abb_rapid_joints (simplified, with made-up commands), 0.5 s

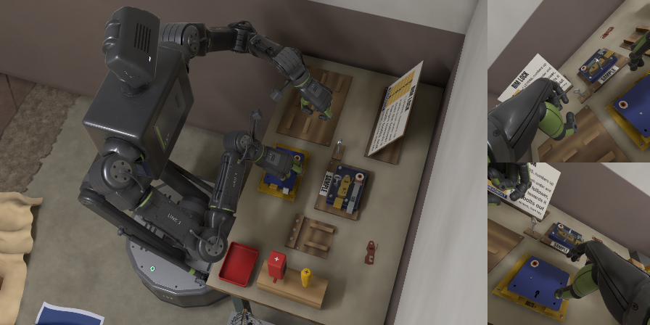R joints 49 10 -79 115 12 -97 90, 388 83 107, 5 21 -98, 100 -2 4, 70, tips 15 5 126, 23 91 126, 7 89 125, -10 40 66, -22 39 60. L joints 17 44 -13 127 39 -88 24, 437 256 153, 0 1 -100, -98 19 0, 9, tips 17 -30 106, 18 -65 107, 6 -43 73, -10 -40 65, -21 -39 59. Torso joints 443. Base. Camera 669 -725 1755, -22 42 -88, 94 33 -7
T_ROB_R: MoveAbsJ [48.7,10.2,-79.1,114.6,11.8,-97.0,90.4], v10, fine, tool0;
T_ROB_R: g_MoveTo 70.1;
T_ROB_R: Set_thumb [14.7,4.6,126.1];
T_ROB_R: Set_index [23.3,90.6,125.6];
T_ROB_R: Set_middle [6.5,88.9,125.1];
T_ROB_R: Set_ring [-10.1,40.5,66.3];
T_ROB_R: Set_little [-21.6,38.7,60.1];
T_ROB_L: MoveAbsJ [17.3,44.4,-13.2,126.5,39.4,-88.0,24.1], v10, fine, tool0;
T_ROB_L: g_MoveTo 9.3;
T_ROB_L: Set_thumb [17.4,-29.5,105.5];
T_ROB_L: Set_index [17.9,-64.6,106.8];
T_ROB_L: Set_middle [6.3,-43.1,73.3];
T_ROB_L: Set_ring [-9.8,-40.4,65.3];
T_ROB_L: Set_little [-21.2,-39.2,59.1];
Set_torso [442.6];
Set_base [0.0,0.0,0.0];

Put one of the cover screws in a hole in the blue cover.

T_ROB_R: MoveAbsJ [55.7,22.2,-67.6,125.6,26.9,-103.9,82.2], v300, fine, tool0;
T_ROB_R: g_MoveTo 58.1;
T_ROB_R: Set_thumb [14.7,9.9,124.4];
T_ROB_R: Set_index [23.3,82.9,125.7];
T_ROB_R: Set_middle [6.5,84.2,125.2];
T_ROB_R: Set_ring [-10.1,39.5,66.2];
T_ROB_R: Set_little [-20.6,38.7,60.1];
T_ROB_L: MoveAbsJ [23.0,38.9,-20.1,126.9,35.9,-92.1,26.1], v100, fine, tool0;
T_ROB_L: g_MoveTo 10.9;
T_ROB_L: Set_thumb [17.4,-28.7,106.7];
T_ROB_L: Set_index [17.9,-65.6,107.8];
T_ROB_L: Set_middle [6.3,-44.0,73.5];
T_ROB_L: Set_ring [-9.8,-40.4,66.3];
T_ROB_L: Set_little [-21.2,-39.2,60.1];
Set_torso [443.5];
Set_base [0.2,-0.1,0.0];
